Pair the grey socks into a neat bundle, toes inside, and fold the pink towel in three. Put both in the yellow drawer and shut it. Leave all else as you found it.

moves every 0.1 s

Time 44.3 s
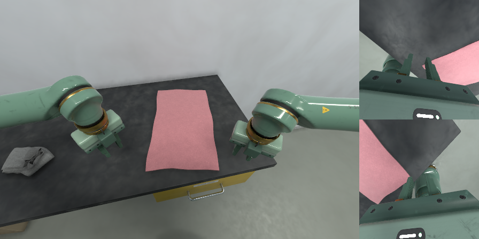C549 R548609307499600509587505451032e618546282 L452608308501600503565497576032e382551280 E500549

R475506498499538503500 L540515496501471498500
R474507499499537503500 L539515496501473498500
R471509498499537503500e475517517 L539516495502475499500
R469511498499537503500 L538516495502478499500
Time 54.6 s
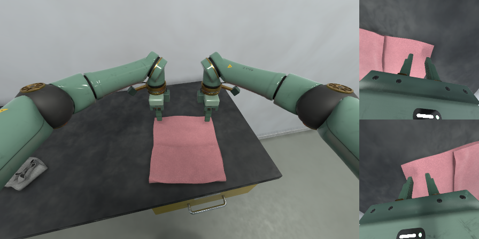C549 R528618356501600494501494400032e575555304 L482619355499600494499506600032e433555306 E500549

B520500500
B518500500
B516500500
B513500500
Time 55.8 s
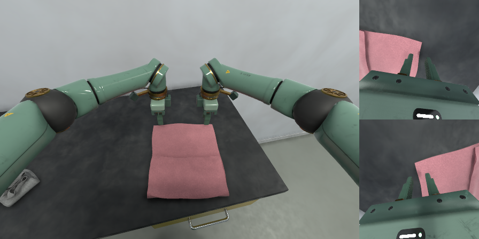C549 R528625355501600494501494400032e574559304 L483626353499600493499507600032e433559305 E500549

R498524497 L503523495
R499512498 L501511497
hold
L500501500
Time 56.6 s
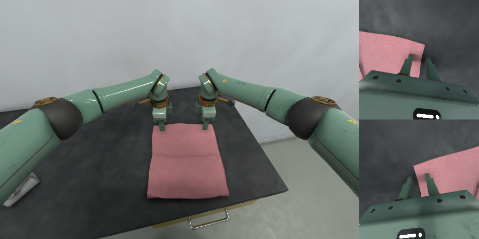C549 R527631355500600494501494400022e572562303 L484632352500600494499506600024e434563304 E500549

R501502500 L500502500
L499504500500500501500
hold
hold
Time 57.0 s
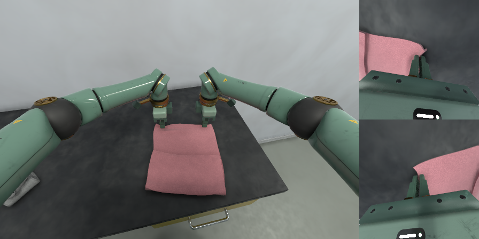C549 R527630355499600494501494400005e573562304 L484632352500600494498506600004e434563304 E500549

hold
hold
R501488493500499500500 L499487494501501501500
R500471485501498500500 L500471486502501501500
R500460478503498499500 L500460479503502500500
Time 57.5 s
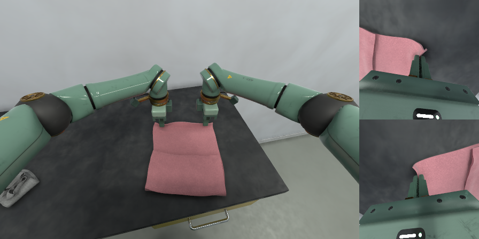C549 R527622351500600496503496400002e577559302 L484624348499600496499504600003e430560304 E500549

R499458471504498499500 L501459472503503500500
R500462463505496500500 L500463465505504501500
R501468457505495500500 L500469460506505501500
R501474451506495499500 L499476455507506501500
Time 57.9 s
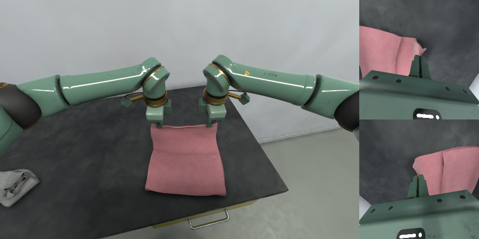C549 R527608336500600504508504400002e590552300 L484610334499600505506495600003e418553303 E500549

R500481447507494499500 L499482452507506501500
R500490445508493499500 L499492450507506501500
R501499446508493499500 L499500451508507502500
R502507448508494499500 L499508452508506502500
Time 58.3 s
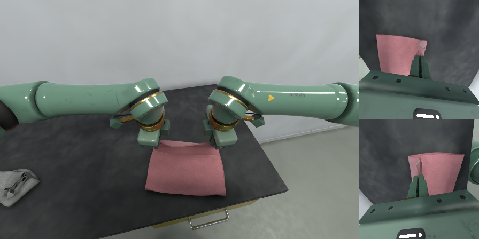C549 R528606314501599517517516403002e599551297 L483608314498598518515483597003e411552301 E500549

R501513451507495499500 L499514455508506501500
R501518455506495499500 L498520460506505501500
R501522462505495499500 L498523467505505501500
R501524469505496499500 L499524473504504501500
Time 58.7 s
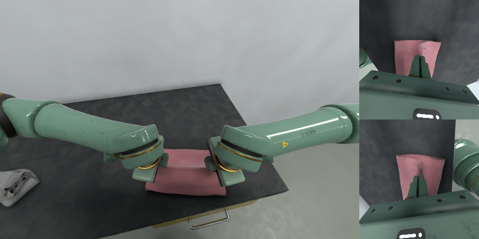C549 R528614297500597526524525406002e599556295 L482616298499596526522474594003e412556300 E500549

R500525474504497500500e489498507 L499525477504503501500e512499504
R500524479e484482513 L499524481e516487508
R501521485501499500500e480476514 L499522486e516485509
R502513491e486485509 L499514493500500500500e510491505
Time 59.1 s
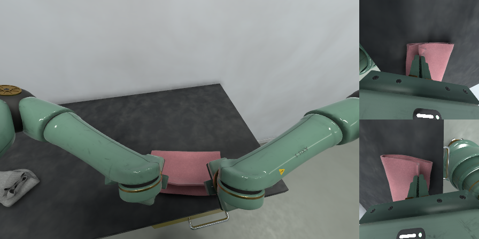C549 R528623289499596530526529408002e593552299 L482626291499596530524471593003e417554303 E500549

L499505498
hold
hold
R501497499500500499529 L499497499500500501529
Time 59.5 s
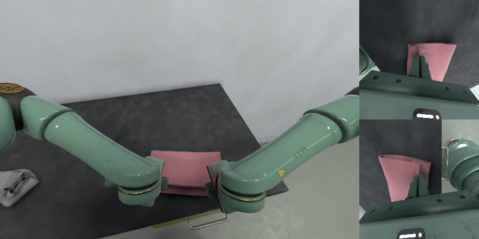C549 R528624288499596529526528408002e592550300 L482626291500596530524471593003e418554303 E500549

R501493498 L498493498
R503486497497500500500 L497486496497500500500
R506481497493499499500 L494481496493501500500
R512477500490496499500 L485476499490505501500
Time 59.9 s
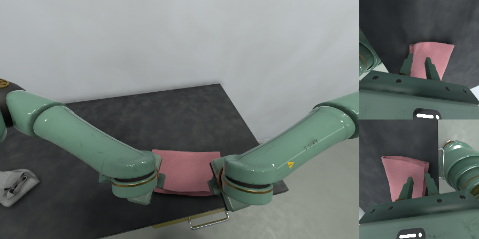C549 R530618287500597523528522406031e594547299 L480620290499597523525478594032e415551303 E500549

R518475504488491498500 L476474503489509501500
R525475511488484498500 L465473509489516501500
R529477517490478498500 L455475514490523502500
R532480522493473498500 L448477519492529503500
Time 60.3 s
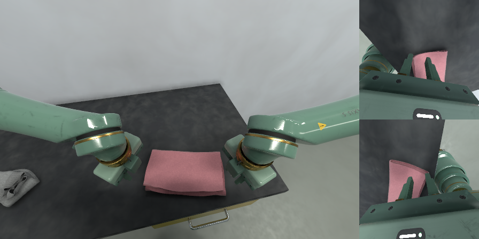C549 R541608292499600507551507414031e610537290 L464609294501600509550492586032e395541293 E500549

R533483525495468498500 L445480522495533503500
R534485526497466498500e522478475 L443481524497535502500
R534485527497466498500 L442481524497535502500e466481456
R534484527497466498500 L442481525498535503500
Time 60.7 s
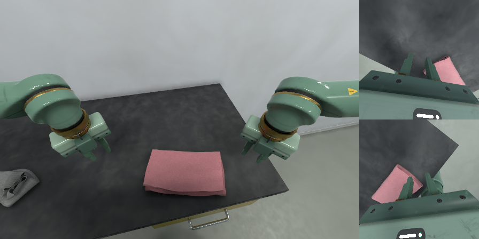C549 R555601304499600502585502447031e620529279 L441602304502600502585497552032e377532274 E500549

R532485525498468498500 L446482523498533503500
R521491515499479498500 L465490514498521503500
L486496506499508502500
R501499501500498499500
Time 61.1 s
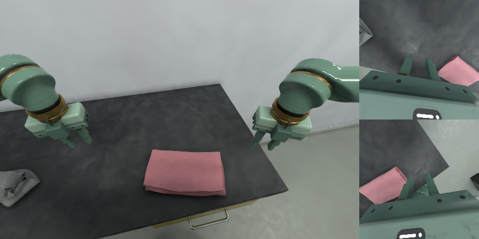C549 R562598309500600500595500470031e623525275 L429598309500600500596500529032e372530266 E500549

hold
hold
B500500501
B499502508
B498504520
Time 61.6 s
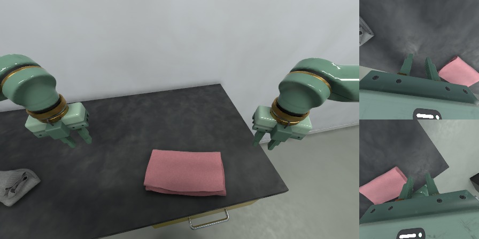C549 R562598309501600500595499470031e622525275 L429598309499600500596501529032e372529266 E500549

B496507535
B493510548
B491513560
B490514569
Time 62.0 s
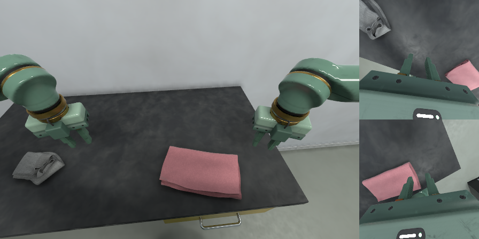C549 R562598309501600500595499470031e620525278 L429598309499600500596501529032e370529262 E500549

B490515574
B490515576
R500500499 B490515575
B490515571
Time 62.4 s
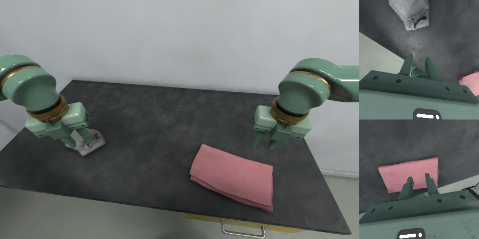C549 R562598309501600500595499470031e623525275 L429598309500600500596501529032e372529266 E500549

B491514563
B493511552
B495508540
B497505525
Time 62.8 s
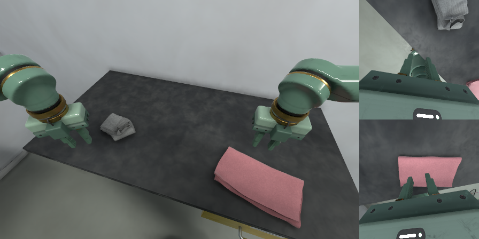C549 R562598309501600500595499470031e623525276 L429598310500600500596500529032e372530266 E500549

hold
hold
hold
hold
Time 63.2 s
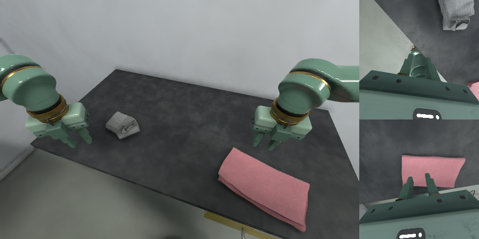C549 R562598309501600500595499470031e622525275 L429598309499600500596501529032e372529266 E500549

hold
L499506528502511497540
L498513557504521494500
L497517571505526492500
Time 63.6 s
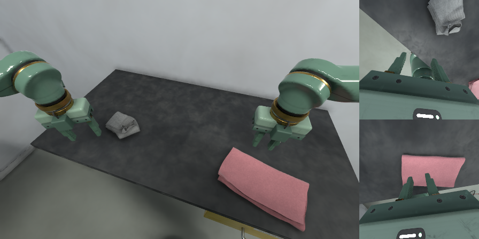C549 R562598309501600500595499470031e623525276 L429601321504600501599496515072e375530271 E500549

L497517570505526492500
L497517565505523493500
L497518561505520494500
L497520556505516495500
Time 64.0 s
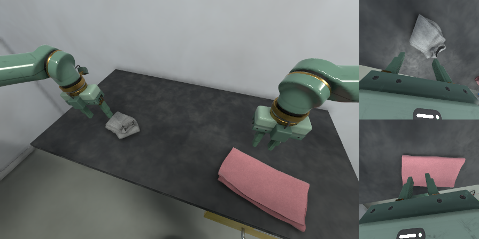C549 R562598309501600500595499470031e623525275 L428609348516599502597485482072e385535285 E500549

L498520549504512496500
L499513530503507498500
L500504512
hold
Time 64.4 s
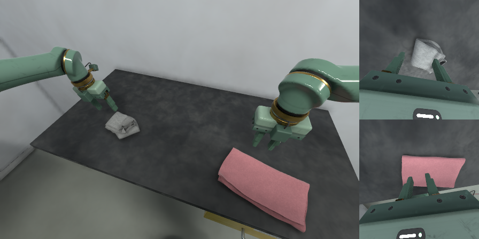C549 R562598309501600500595499470031e623525275 L428614361521598503593481470072e394541292 E500549

hold
L504514497
L508528495501500501500
L509534494
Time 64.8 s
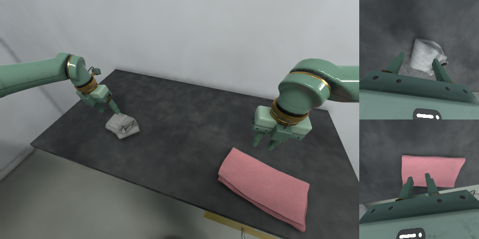C549 R562598309501600500595499470031e623525275 L430620360520598504594482470072e395544293 E500549

L507529495
L505523496
L503517498
L501509499
